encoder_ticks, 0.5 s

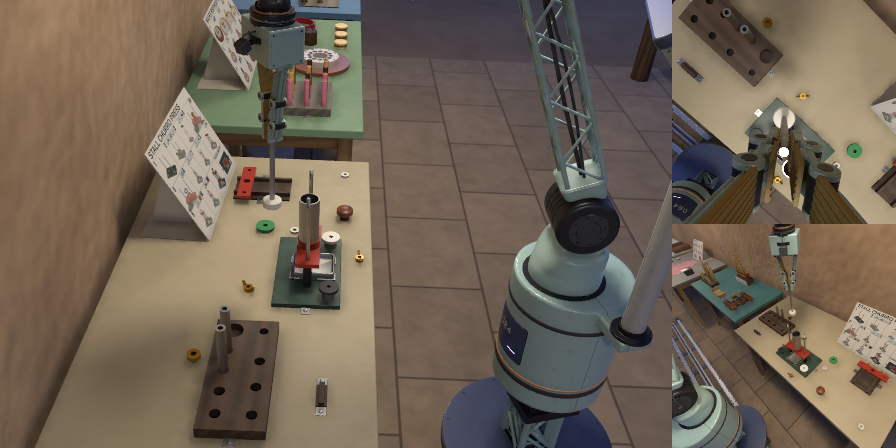R joints 16 17 90 1 72 -36, 704 -190 469, 2 1 -100, 34 -94 0, 11. Torso joints 26. Base. Camera 932 1166 1185, -22 -79 -57, -97 24 4
2232,2241,3074,2059,2868,1637,11,26,0,0,2048

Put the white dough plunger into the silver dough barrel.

2304,2191,3111,2046,2890,1569,0,26,0,0,2048
